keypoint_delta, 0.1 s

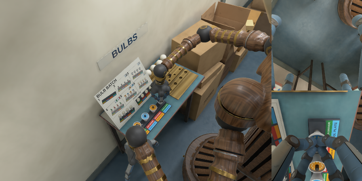R 46 1135 810, -1 100 0, 8 0 -100, 6, tips 0 -13 178, 13 -1 179, 1 13 178, -12 0 179. L -75 958 315, 0 100 0, 67 0 75, 195, tips 0 110 179, 110 0 179, 0 -110 179, -110 0 179. Base. Camera 1219, -9 78 62, 99 11 0

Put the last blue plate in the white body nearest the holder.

R500501499502500494501500507t500499500i501500500m500501500r499500500 L500500500500500500500500500 B500500500
